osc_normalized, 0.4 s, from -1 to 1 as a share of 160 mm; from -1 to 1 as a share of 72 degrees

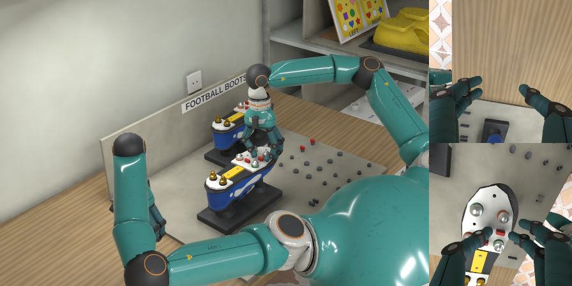R 489 18 172, -6 2 -100, -81 -58 4, 34, tips 0 -22 146, 12 39 147, -12 20 147. L 349 458 177, 0 -1 -100, 91 41 0, 62, tips 0 40 145, 12 -39 146, -12 -39 147. Base. Camera -741 850 1076, 76 -42 -50, -51 -86 -5

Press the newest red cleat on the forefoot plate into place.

[-0.028, -0.011, 0.086, -0.014, 0.005, 0.000, 0.62, 0.000, 0.023, -0.006, 0.000, -0.030, -0.005, 0.000, -0.014, 0.001, 0.000, 0.000, 0.000, 0.000, 0.000, 0.000, 0.00, 0.000, 0.000, 0.000, 0.000, 0.000, 0.000, 0.000, 0.000, 0.000, 0.000, 0.000, 0.000]
